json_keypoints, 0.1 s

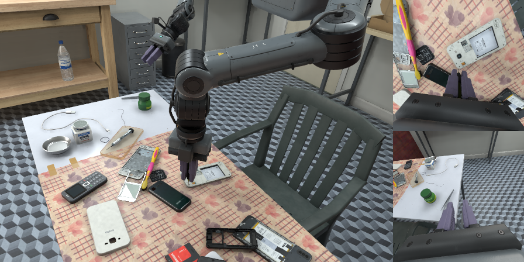R 454 -265 120, 77 28 -58, 35 -94 0, 22. L 535 359 52, 0 0 -100, -76 65 0, 10. Base. Camera 782 882 579, -37 -74 -56, -91 41 5
{"right": {"points": [361.9, -298.9, 189.1, 446.6, -245.1, 120.0, 461.3, -284.4, 120.1]}, "left": {"points": [535.8, 359.3, 171.7, 523.8, 368.8, 51.7, 546.6, 349.3, 51.7]}, "base": [0.0, 0.0, 0.000]}

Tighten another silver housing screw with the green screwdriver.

{"right": {"points": [361.9, -299.1, 189.0, 446.6, -245.1, 120.0, 461.3, -284.4, 120.1]}, "left": {"points": [532.4, 356.7, 170.7, 525.1, 363.5, 50.7, 540.3, 350.4, 50.7]}}
